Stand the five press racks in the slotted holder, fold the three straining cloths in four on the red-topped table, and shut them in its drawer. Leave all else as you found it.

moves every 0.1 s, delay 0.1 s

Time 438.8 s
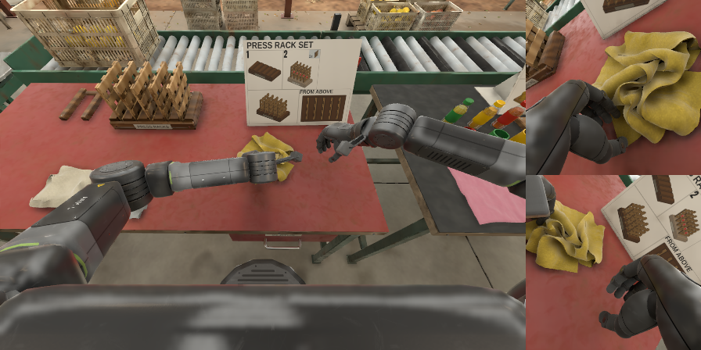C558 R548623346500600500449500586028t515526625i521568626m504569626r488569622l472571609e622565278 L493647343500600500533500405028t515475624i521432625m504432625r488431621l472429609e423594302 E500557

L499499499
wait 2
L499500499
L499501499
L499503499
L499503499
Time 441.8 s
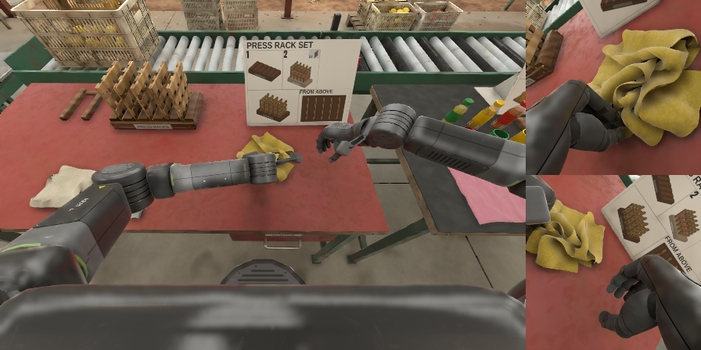C558 R548623346500600500449500586028t515526625i521568626m504569626r488569622l472571609e622565278 L493649344501600501533500405000t514463626i522448626m504450626r488447621l473448609e423595302 E500557

L498503499t506457475i496526487m501512493
Lt508454472i497528485m501513493r500502500
L498503499
hold
hold
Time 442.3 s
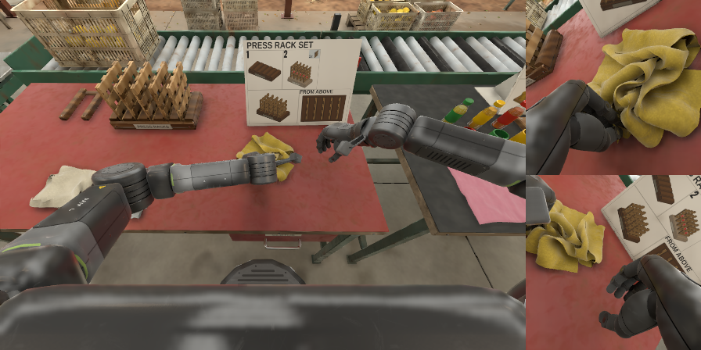C558 R548623346500600500449500586028t515526625i521568626m504569626r488569622l472571609e622565278 L493649344500600500533500405000t513459624i522449626m504451625r488453622l472451609e423595302 E500557

hold
L498503499
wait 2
L498496498
L497492496499501501500
L495486495499502500500
L492484493499503500500
L488484492500504500500
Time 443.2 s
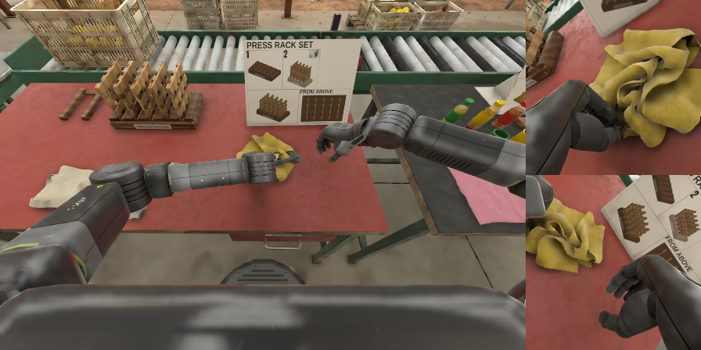C558 R548623346500600500449500586028t515526625i521568626m504569626r488569622l472571609e622565277 L492646342500600499531499405000t514459624i522449626m504451625r488453622l472451609e422594302 E500557

L486488490500505500500
L482492490500506500500
L479494490500506500500
L480496490500505500500e477492494
L485497492500503500500t508457473
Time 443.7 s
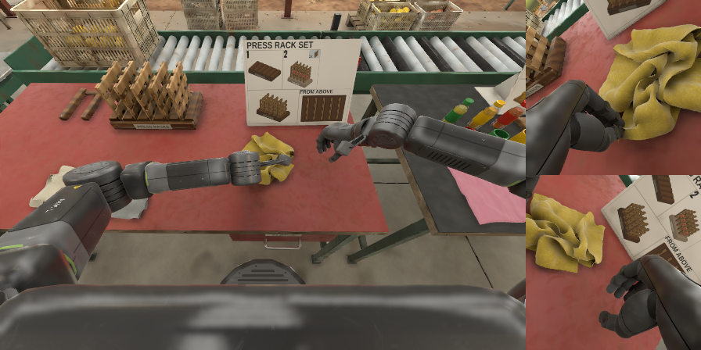C558 R548623346500600500449500586028t515526625i521568626m504569626r488569622l472571609e622565278 L484641338500600499523500403000t513459624i522449626m504451625r488453622l472451609e412592300 E500557

L491498495
hold
hold
hold
hold
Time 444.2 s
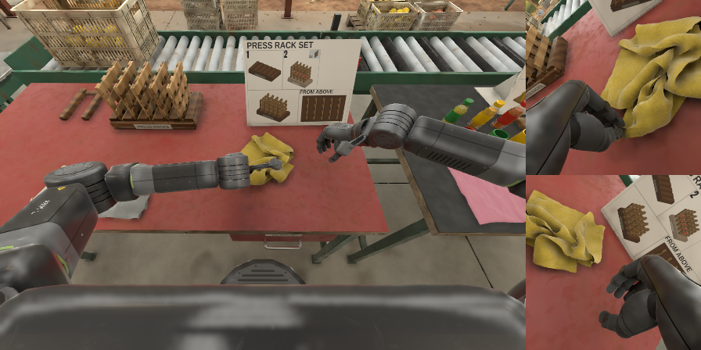C558 R548623346500600500449500586028t515526625i521568626m504569626r488569622l472571609e622565278 L481641336500600499520499402000t513459624i522449626m504450625r488453622l472451609e407590298 E500557

L494499499500501500500
L488499499500503500500
L480499498500504500500
L475498497500504499500
L472498496500505499500
L472498496500505500500
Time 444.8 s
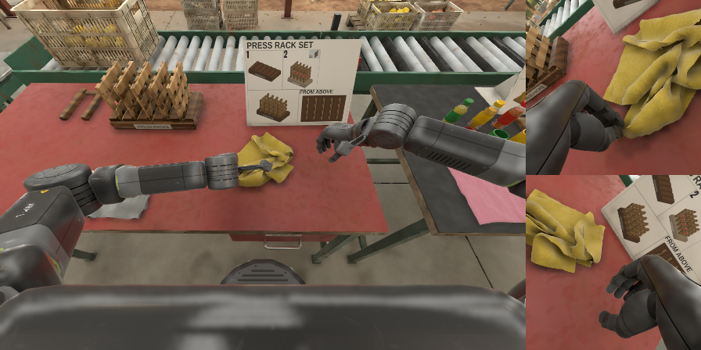C558 R548623346500600500449500586028t515526625i521568626m504569626r488569622l472571609e622565277 L474640335500600499515499401000t513458624i522449626m504450625r488453622l472451609e400588295 E500557

L472499496501505500500e472486484
L472499497501505500500
L472498497500505500500
L474498496500505500500
L478498497500504500500
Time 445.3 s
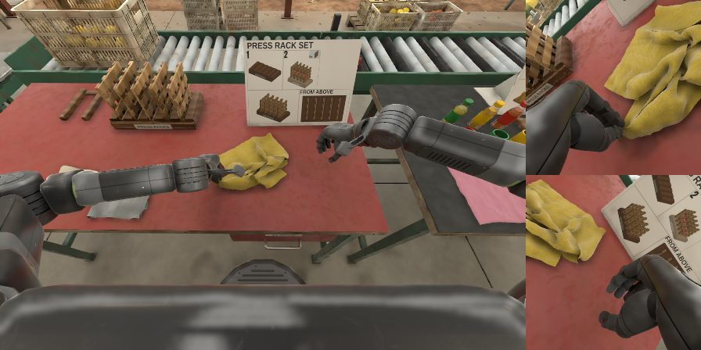C558 R548623346500600500449500586028t515526625i521568626m504569626r488569622l472571609e623565278 L460640334500600500506500400000t513458624i522449626m504450626r488453622l472451609e386582287 E500557

L484499498500503500500m501514492
L491499499
L497499499
hold
hold
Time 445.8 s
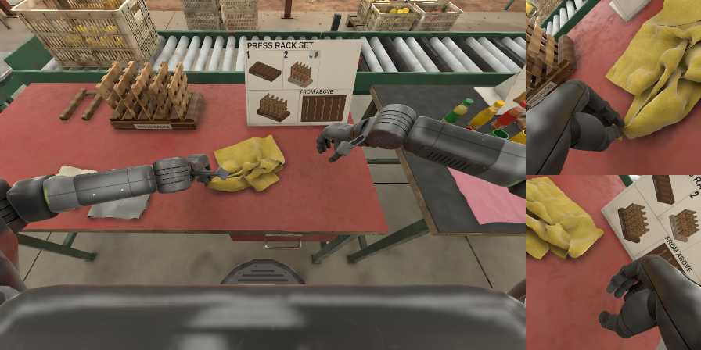C558 R548624346500600500449500586028t515526625i521568626m504569626r488569622l472571609e623565278 L453640333500600500502500400000t513457624i522449626m503450626r488453622l472451609e380578281 E500557

hold
Lt508458473
L500500500
hold
hold
L500500499
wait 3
R496500499500503500500t500501500i500499500m500499500r500499500l500499500
R493501498500507500500
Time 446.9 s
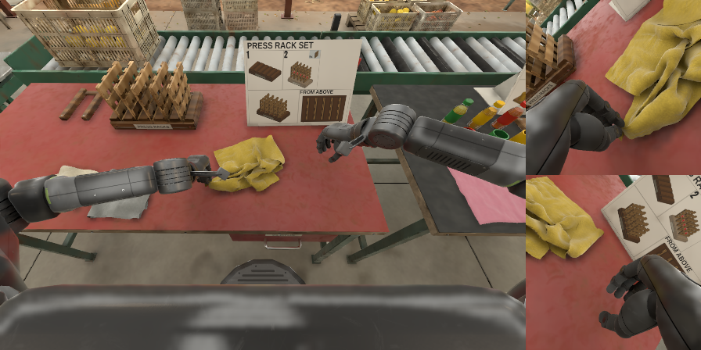C558 R548624346500600500449500586028t515526625i521568626m504569626r488569622l472571609e623565278 L453640334500600500502500400000t513457624i522449626m502450626r488453622l472451609e380578281 E500557

R488501498500511500500
R485502497500515499500
R482503497500517499500
R482503497501517500500
R483503497501517500500
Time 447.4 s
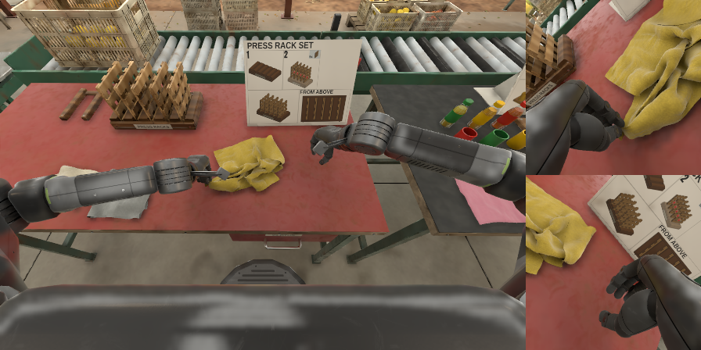C558 R541625345500600500470500596026t515527625i521567626m504568626r488568622l472570609e618569282 L453640334500600500502500400000t513457624i522449626m502450626r488453622l472451609e380578281 E500557

R483503497500517500500
R483503497500517500500
R483505497500517500500
R483505496500517500500
R483505496500517500500e475512517
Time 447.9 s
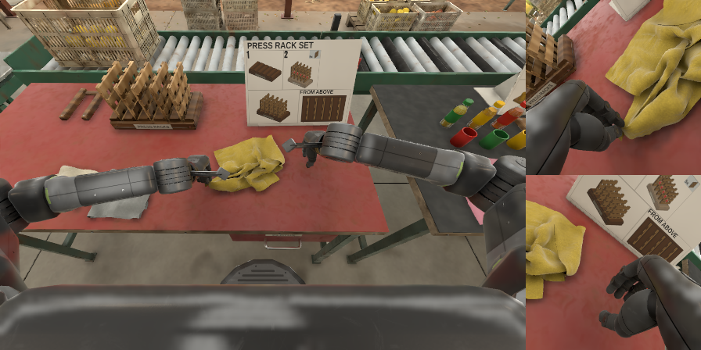C558 R533627344500600500500500600026t515527625i521567626m504568626r488568622l472570609e609577290 L453640334500600500502500400000t513457624i522449626m502450626r488453622l472451609e380578281 E500557

R483505496500517500500
R484505497501517499500
R484505496500516499500
R483504496500516500500
R483505496500517500500
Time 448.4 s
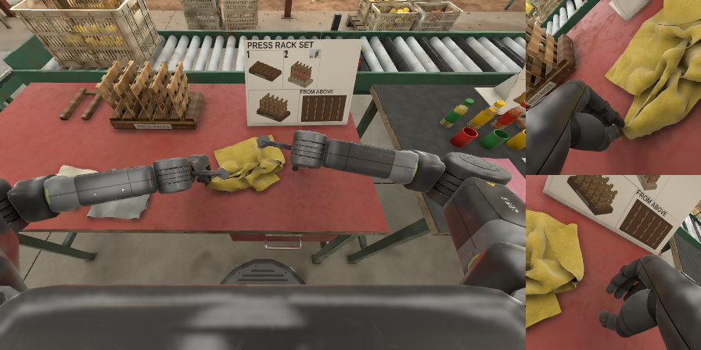C558 R524630343500600500530500595026t515527625i521567626m504568626r488568622l472570609e595584298 L453640333500600500502500400000t513457624i522449626m502450626r488453622l472451609e380578281 E500557

R484506496500517500500
R484506495500517500500
R484507496500517500500e470510506
R483509496500517500500
R483511496500516500500
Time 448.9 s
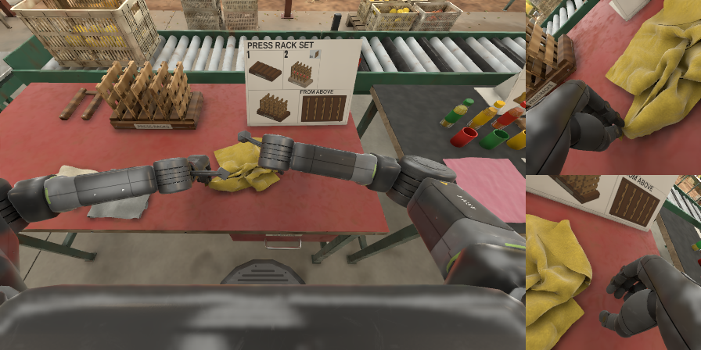C558 R516634341500600500557500582026t515527625i521567626m504568626r488568622l472570609e579591302 L453640334500600500502500400000t513457624i522449626m502450626r488453622l472451609e380579281 E500557

R483516496500516500500e470505505 L501499499
R483520497500516500500e472498509
R486521498501513500500e476495508
R490520498501509500500e482498504
R495513499500505500500e490498502
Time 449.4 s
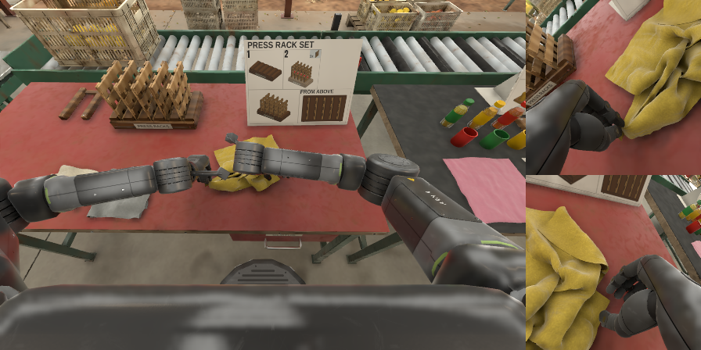C558 R507643340501600500577499564026t515527625i521567626m504568626r488568622l472570609e565593305 L453640333500600500502500400000t513457624i522449626m502450626r488453622l472451609e381579281 E500557

hold
hold
hold
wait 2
R502499500
hold
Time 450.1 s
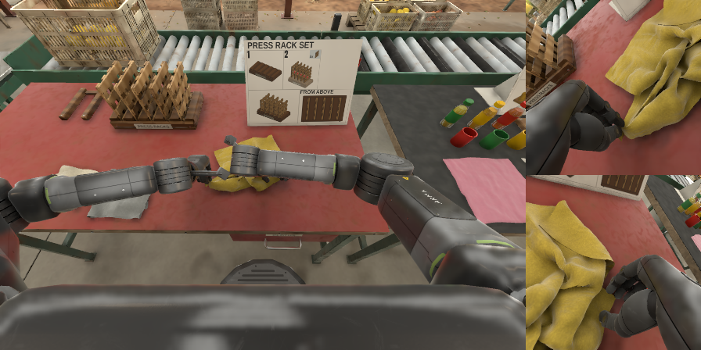C558 R506646340501600500578499562026t515527625i521567626m504568626r488568622l472570609e562592305 L453640333500600500502500400000t513457624i522449626m502450626r488453622l472451609e380578281 E500557

hold
hold
R502503497
R503506496500501501500
R503505497
hold
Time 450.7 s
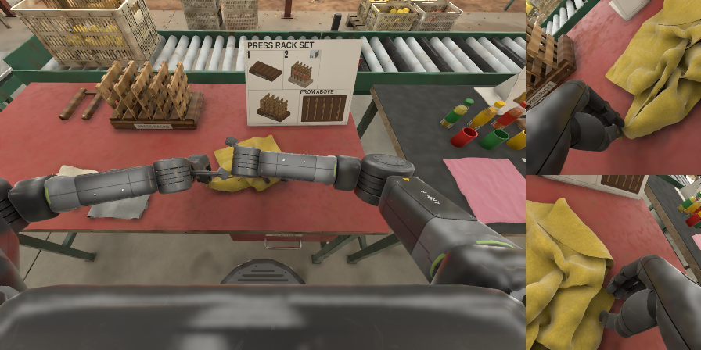C558 R507647339500600500579500562026t515527625i521567626m504568626r488568622l472570609e563593305 L453640333500600500502500400000t513457624i522449626m502450626r488453622l472451609e380578281 E500557

hold
hold
R501501499
R501502499
R501503499
R501503499
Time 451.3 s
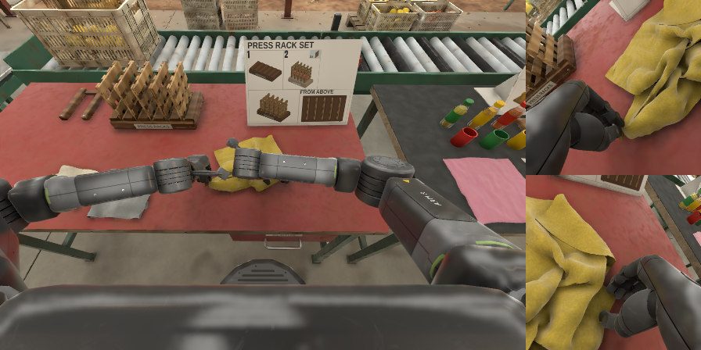C558 R507649339500600500579500561026t515527625i521567626m504568626r488568622l472570609e563593304 L453640333500600500502500400000t513457624i522449626m502450626r488453622l472451609e380578281 E500557

R500503499
R500504499
hold
Rt500499500
R501503499t501499500
hold
Rt501499500
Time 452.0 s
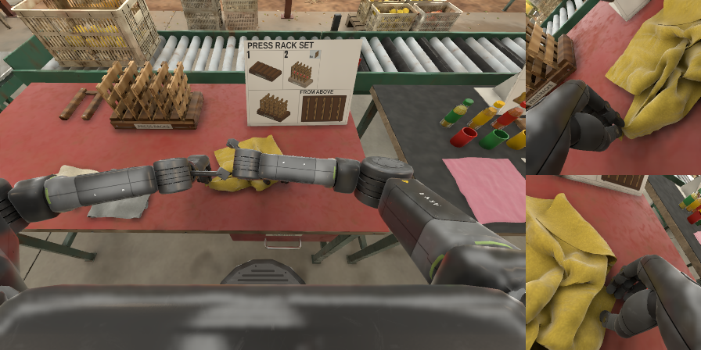C558 R507649339500600500579500561025t515527624i521567625m504567625r488568622l472570609e563594304 L453640334500600500502500400000t513457624i522449626m502450626r488453622l472451609e380578281 E500557

Rt501502500i500497500m500497500r500497500l500497500
Rt500504500i500495500m500495500r500495500l500495500
Ri500495500m500495500l500495500
Rt500504500i500495500m500495500r500495500l500495500
Rt500504500i500495500m500495500r500495500l500495500
Ri500495500m500495500r500495500l500495500
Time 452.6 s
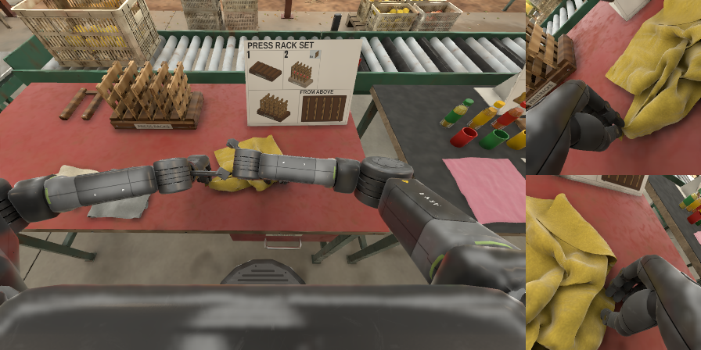C558 R507649340500600500579500561016t514530624i521561625m504561625r488562622l472564609e563594304 L453640334500600500502500400000t513457624i522449626m502450626r488453622l472451609e380578281 E500557

Rt501504500i500495500m500495500r500495500l501495500
Rt501504500i500495500m500495500r500495500l501495500
Rt500504500i500495500m500495500r500495500l500495500
Rt500504500i500494500m500495500r500495500l500495500
Rt500504500i500494500m500495500r500495500l500495500
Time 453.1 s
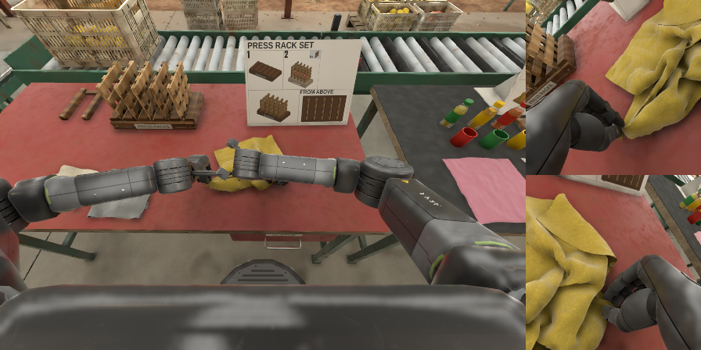C558 R507649340500600500579500561003t515535624i521554626m504553625r488554622l472556609e563594304 L453640334500600500502500400000t513457624i522449626m502450626r488453622l472451609e380578281 E500557

Rt500505500i500494499m500495500r500495500l500495500 L501499500
Rt500506500i500494498m500495500r500495500l500495500
Rt501510497i500492497m500498499
R502503499t503528488i498482492m501493496
Rt506542476i496473486m501488492
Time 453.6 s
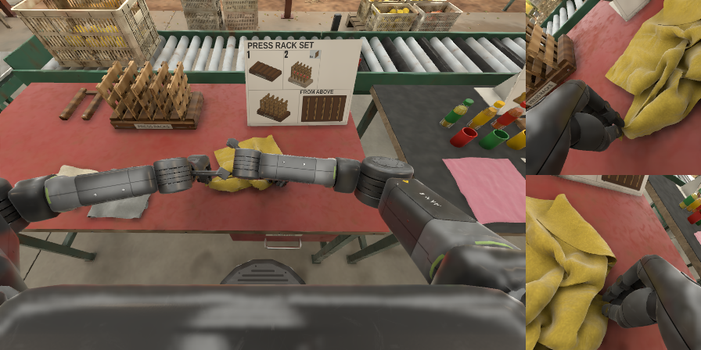C558 R507649340500600500579500561000t515537625i522552626m504549626r488547622l472549609e563594304 L453640334500600500502500400000t513457624i522449626m502450626r488453622l472451609e381578282 E500557

R502502499t507545472i495471484m501486492
R501502499t508544473i495473485
R501503499
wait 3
R503498498500499500500 L501497500
R505493497500498500500 L501495500
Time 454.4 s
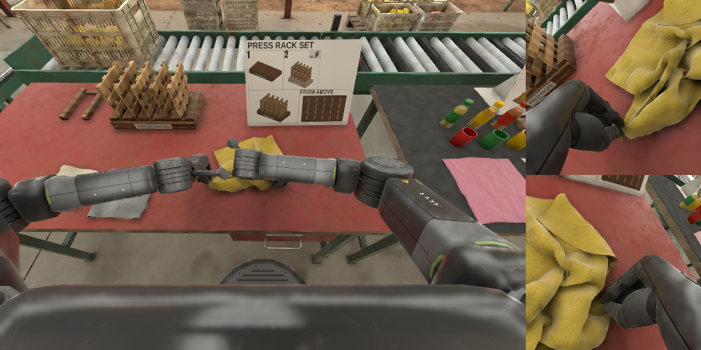C558 R507649340500600500579500561000t513540624i522549625m504549625r488547622l472549609e563594304 L453640334500600500502500400000t513457624i522449626m502450626r488453622l472451609e381578282 E500557

R507486496500497500500 L501492500
R508480496500496500500e512486507 L501490499
R510478495500495500500e515479510 L501489499
R512479495500494500500e517475511 L501489499
R513480495500493500500e518474510 L501489499
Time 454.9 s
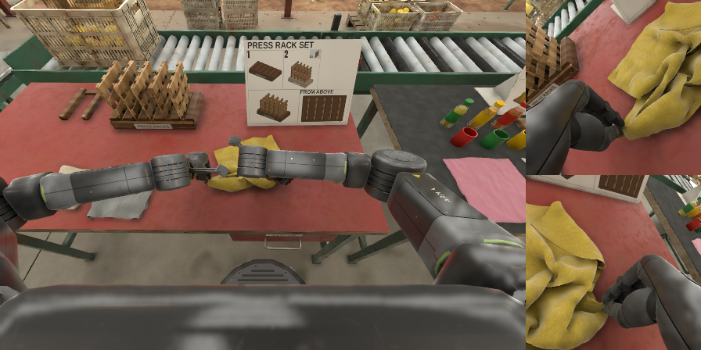C558 R510642338500600500575500566000t513540624i522549625m504549626r488547622l472549609e568589306 L454637334500600500502500400000t513457624i522449626m502450626r488453622l472451609e380577282 E500557

R515481496500492500500e520473508 L501489499
R517482497500492500500e521472506 L501489499
R517483496500493500500e521471505 L501489499
R515486497499494500500e517476503 L501490499
R512490497499496500500e513483501 L501493499
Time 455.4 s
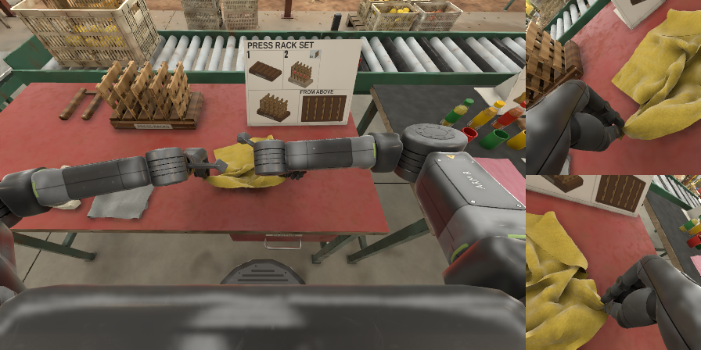C558 R517633336500600501566500575000t513541624i522549625m504549626r488547622l472549609e578575310 L453632333500600500502500400000t513457624i522449626m502450626r488453622l472451609e379575282 E500557

R507494498e507490501 L501496499
R503497499500499500500e501495501
hold
hold
hold
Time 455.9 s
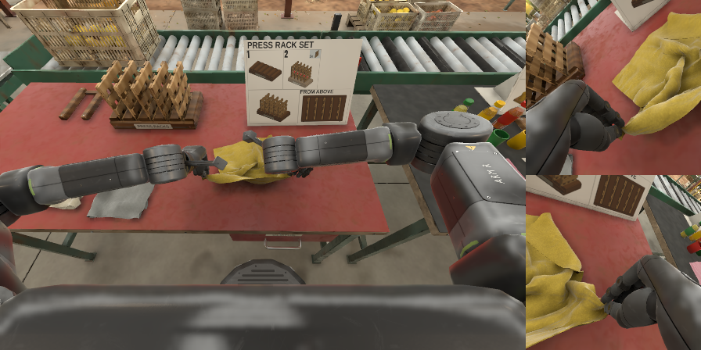C558 R520630336500600500563500578000t513541624i522549625m504549626r488547622l472549609e582570310 L453630333500600500502500400000t513457624i522449626m502450626r488453622l472451609e379574282 E500557

hold
hold
L502498499
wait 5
R501492500500499500500e500492502 L500492500501500499500
R501483501e499477506 L500483501
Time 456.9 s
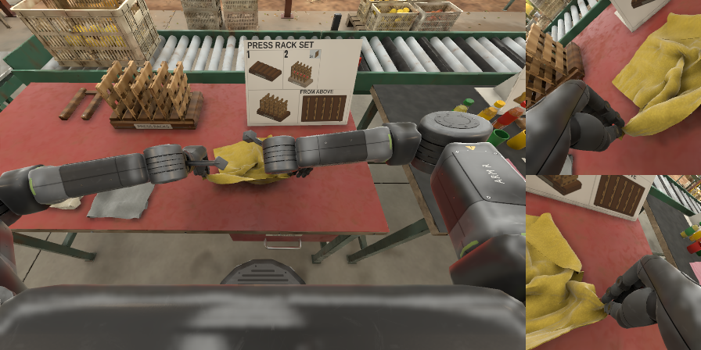C558 R520631336500600500563500578000t513541624i522549625m504549626r488547622l472549609e582570310 L454630333500600500502500400000t513457624i522449626m502450626r488453622l472451609e379574283 E500557

R502472501501498499500e500464508 L500473502501500500500
R502465501501497499500e500456507 L500466503
R503462502501497499500e499451505 L500462503501500500500
R503461502501497500500e501452501 L500461503502500500500
R502462502e501461499 L500462502
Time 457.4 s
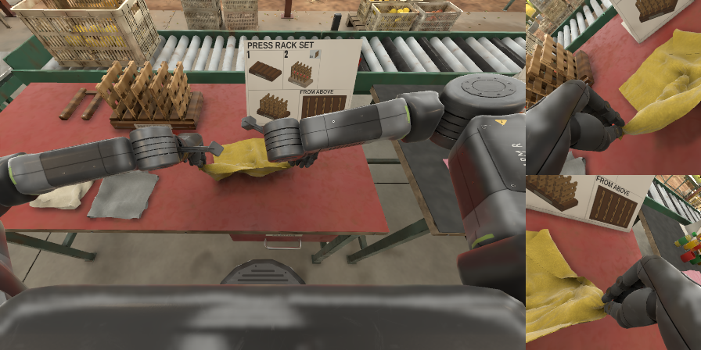C558 R521617337501600501560498580000t513541624i522549625m504549626r488547622l472549609e582552313 L454616335501600501502501400000t513457624i522449626m502450626r488453622l472451609e378569284 E500557

R502461502501497499500e502463497 L500461503e499482506
R502462501e502464495 L500463502501500500500e501483506
R502459501501497499500e503466493 L500460502e500481504
R502462500501497499500e505475493 L501463500501500500500e501484505
R502462500501497499500e504471491 L501462501502500500500
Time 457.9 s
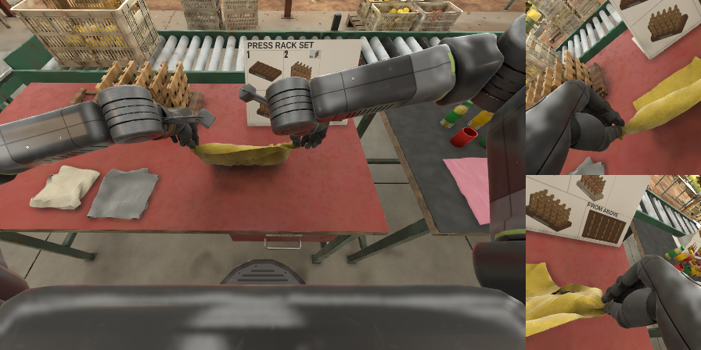C558 R522598338502600503556496583000t513541624i522549625m504549626r488547622l472549609e583533311 L453598337501600504502504400000t513457624i522449626m502450626r488453622l472451609e378560286 E500557

R502461501501497500500e502465488 L501461501
R502462501501498500500e503469488 L500462501501500500500
R501461500502498499500 L501461501502500500500
R501462500502497499500 L501462501
R501462500501497499500e502473486 L501463500502500501500
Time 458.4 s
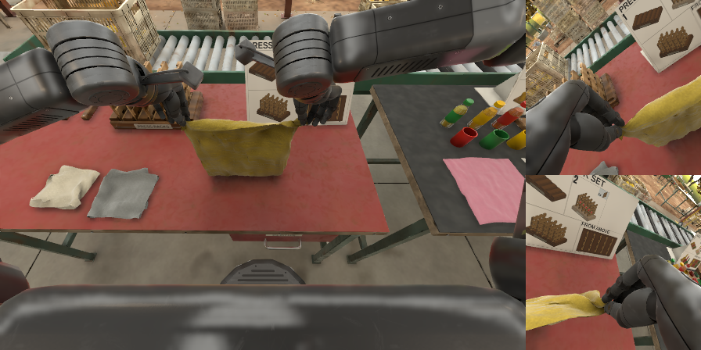C558 R522578339503600505552494585000t513541624i522549625m504549626r488547622l472549609e585518306 L453578338501600506502506400000t513457624i522449626m502450626r488453622l472451609e379552289 E500557

R502462500501497499500e501471484 L500463500
R501468499e501478487 L500468499501500500500
R501478498501499500500 L501477499501500500500
R501487499 L501488499
L501495499
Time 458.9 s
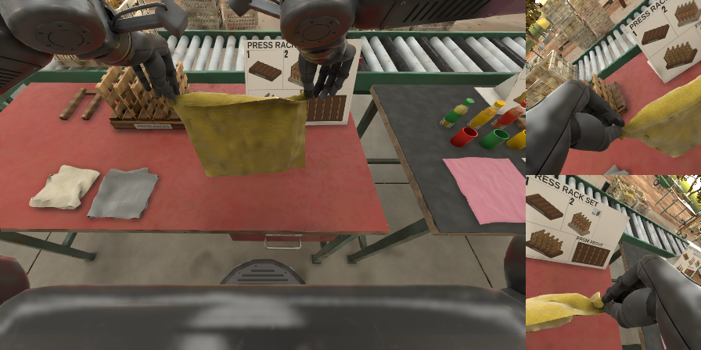C558 R522562339504600507548492587000t513541624i522549625m504549626r488547622l472549609e586508300 L453562338500600509502509400000t513457624i522449626m502450626r488453622l472451609e382545292 E500557

hold
hold
hold
hold
hold
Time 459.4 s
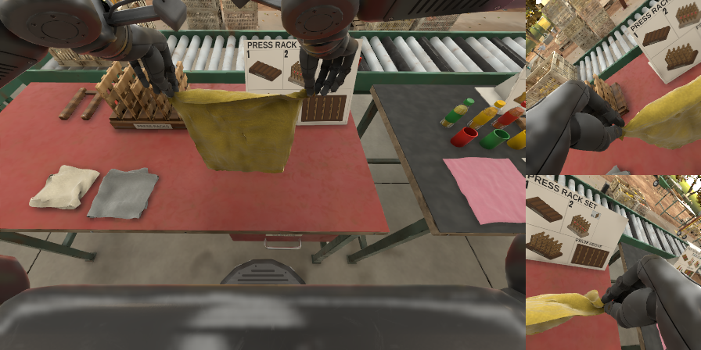C558 R522561339504600507548491587000t513541624i522549625m504549626r488547622l472549609e586507300 L453561338500600509502509400000t513457624i522449626m502450626r488453622l472451609e382544292 E500557

hold
hold
hold
hold
hold
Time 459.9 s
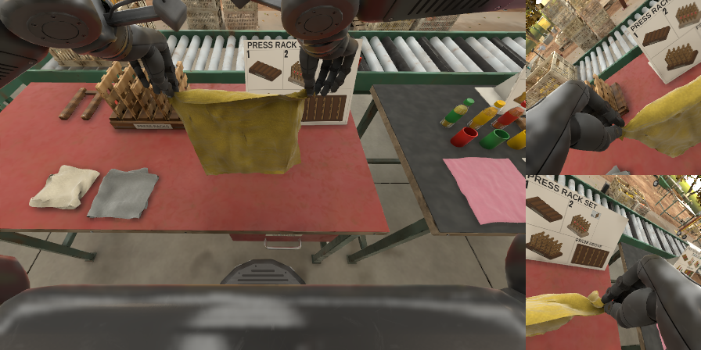C558 R522561339504600507548491587000t513541624i522549625m504549626r488547622l472549609e586507300 L453561338500600509502509400000t513457624i522449626m502450626r488453622l472451609e382544292 E500557

hold
hold
hold
hold
hold
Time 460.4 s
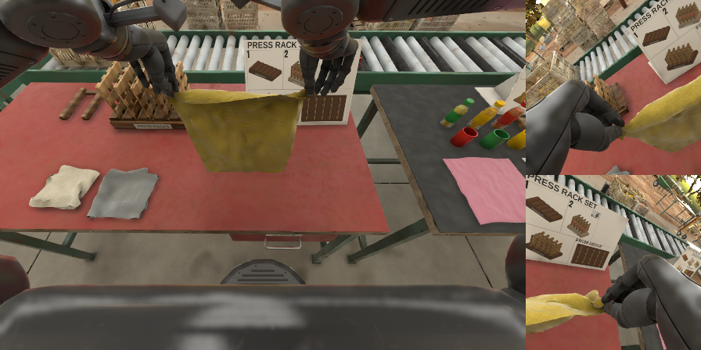C558 R522561339504600507548491587000t513541624i522549625m504549626r488547622l472549609e586507300 L453561338500600509502509400000t513457624i522449626m502450626r488453622l472451609e382544292 E500557

hold
hold
hold
hold
hold
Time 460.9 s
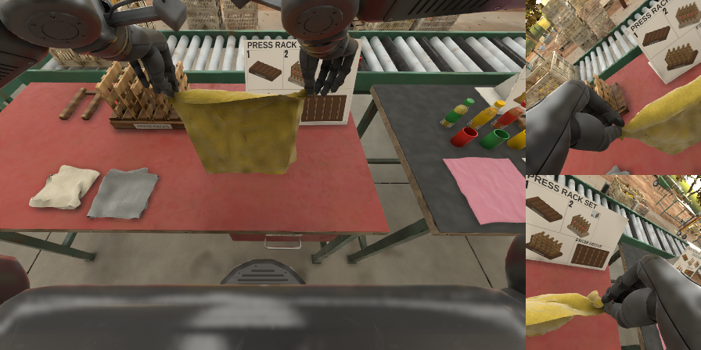C558 R522561339504600507548491587000t513541624i522549625m504549626r488547622l472549609e586507300 L453561338500600509502509400000t513457624i522449626m502450626r488453622l472451609e382544292 E500557

hold
hold
hold
hold
hold
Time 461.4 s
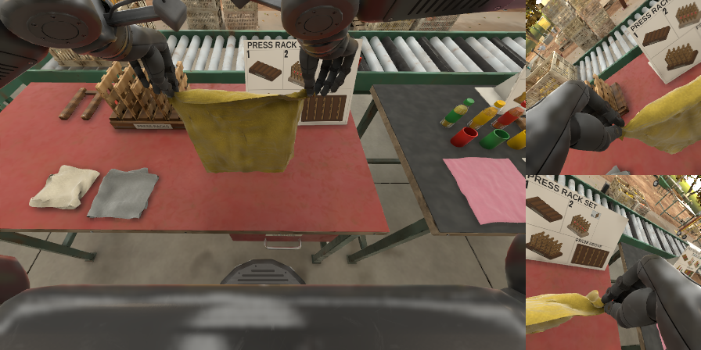C558 R522561339504600507548491587000t513541624i522549625m504549626r488547622l472549609e586507300 L453561338500600509502509400000t513457624i522449626m502450626r488453622l472451609e382544292 E500557

hold
hold
hold
hold
hold
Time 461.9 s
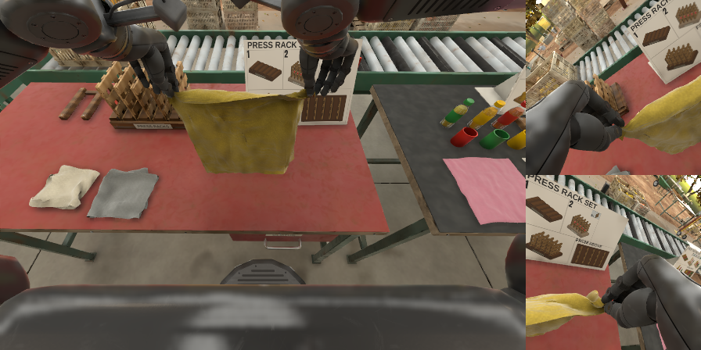C558 R522561339504600507548491587000t513541624i522549625m504549626r488547622l472549609e586507300 L453561338500600509502509400000t513457624i522449626m502450626r488453622l472451609e382544292 E500557

hold
hold
hold
hold
hold
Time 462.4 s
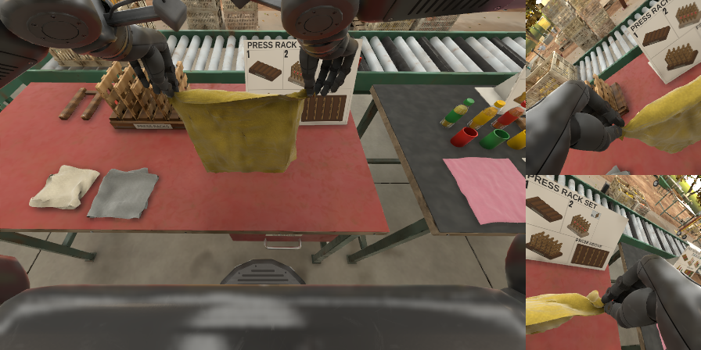C558 R522561339504600507548491587000t513541624i522549625m504549626r488547622l472549609e586507300 L453561338500600509502509400000t513457624i522449626m502450626r488453622l472451609e382544292 E500557

hold
hold
hold
hold
hold
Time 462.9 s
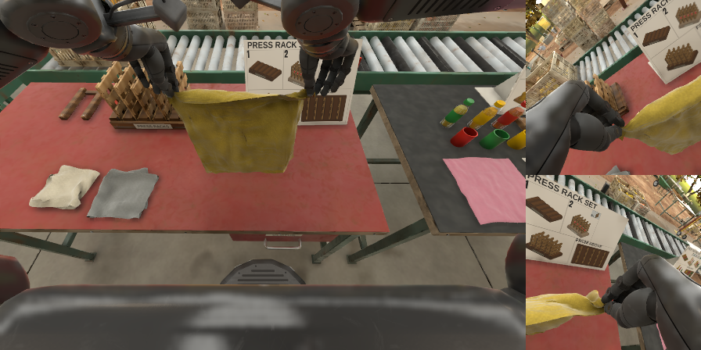C558 R522561339504600507548491587000t513541624i522549625m504549626r488547622l472549609e586507300 L453561338500600509502509400000t513457624i522449626m502450626r488453622l472451609e382544292 E500557

hold
hold
hold
hold
hold
